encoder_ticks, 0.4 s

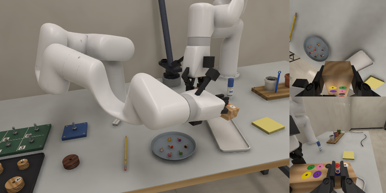R joints -60 73 74 112 9 55 -98, 533 -115 158, -25 94 -22, 96 22 -14, 11. L joints 20 20 35 112 -21 39 -93, 416 -125 153, 17 -16 -97, -34 92 -21, 56. Camera 1022 -535 482, -85 31 -43, 37 92 -8
1366,2880,2892,3319,2154,2677,932,11,2278,2274,2442,3327,1813,2495,995,56

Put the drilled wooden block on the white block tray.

1366,2880,2892,3319,2154,2677,932,26,2279,2272,2441,3328,1810,2495,998,34
